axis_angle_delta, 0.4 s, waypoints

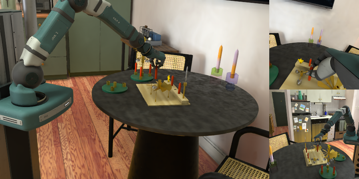R 402 585 898, -16 49 -86, 91 41 6, 1, tips 15 36 124, 16 58 125, 6 45 63. Base. Camera 781 -767 1296, -32 88 -36, 93 36 5

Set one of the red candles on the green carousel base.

position: -10.0 -1.9 0.6; rotation: -0.05 -0.02 1.00 7.2; gripper: 0.0; thumb: 0.1 1.1 -0.4; index: 0.2 -1.0 -0.4; middle: 0.0 0.0 -0.1
base: 0.0 0.0 0.0
